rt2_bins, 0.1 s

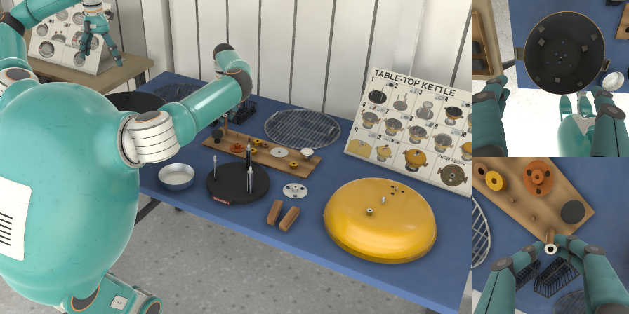R 635 -83 79, 0 0 -100, -71 70 0, 17, tips 0 -19 146, 12 13 147, -12 16 146. L 422 253 311, 0 0 -100, 0 -100 0, 126, tips 0 75 145, 12 -74 147, -12 -74 147. Base. Camera -687 -912 987, 71 42 -57, 51 -86 -1

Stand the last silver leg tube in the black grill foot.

0 128 128 128 128 128 128 238 128 130 128 128 127 128 128 127 128 128 128 128 128 128 128 0 128 128 128 128 128 128 128 128 128 128 128 128
